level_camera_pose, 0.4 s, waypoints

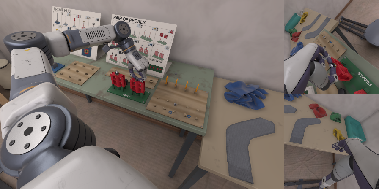R 574 282 -151, 0 100 0, 74 0 68, 96, tips 15 -12 123, 21 106 124, 4 106 125, -13 107 122, -28 104 102. L -20 432 519, 0 100 1, -78 0 63, 5, tips 19 -33 107, 18 -60 108, 7 -45 62, -10 -42 56, -22 -42 51. Base. Head 47 46. Camera 536, 0 72 70, 100 0 0
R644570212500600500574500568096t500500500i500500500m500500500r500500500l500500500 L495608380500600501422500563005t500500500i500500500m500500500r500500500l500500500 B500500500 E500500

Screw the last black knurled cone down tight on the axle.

R644571212500600500574500568096 L495609379500600500475500597000t502476484i505524482m500501501
